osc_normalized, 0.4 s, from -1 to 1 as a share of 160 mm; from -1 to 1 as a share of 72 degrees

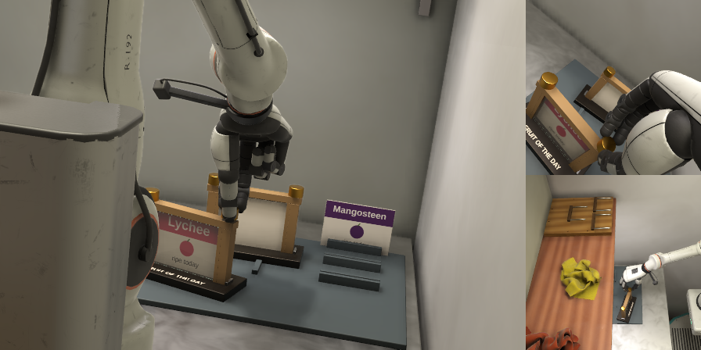R 559 -64 154, 10 -1 -100, 99 5 9, 17, tips 20 47 176, 34 85 177, 8 85 177, -14 61 79, -31 59 72. Base. Camera -702 -247 563, 96 11 -27, 14 -98 12

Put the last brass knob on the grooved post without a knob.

[0.001, 0.003, 0.000, 0.002, -0.003, -0.086, 0.98, 0.000, 0.000, 0.000, 0.000, 0.000, 0.000, 0.000, 0.000, 0.000, 0.000, 0.000, 0.000, 0.000, 0.000, 0.000, 0.000, 0.000, 0.000]
